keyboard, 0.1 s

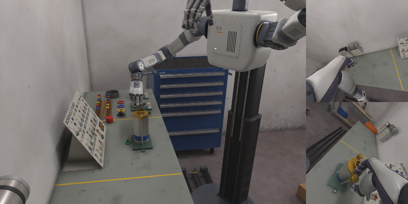R -80 583 1334, 0 100 1, 2 1 -100, 30, tips 15 24 124, 23 69 125, 7 69 125, -9 40 66, -21 39 60. L 147 92 871, 0 100 0, 79 0 61, 96, tips 15 12 123, 21 -106 124, 4 -106 125, -13 -107 122, -28 -104 102. Base. Camera 1589, 0 39 92, 100 1 0

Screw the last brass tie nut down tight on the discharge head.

R> a1 r1 q9 x5 thumb 0 1 0
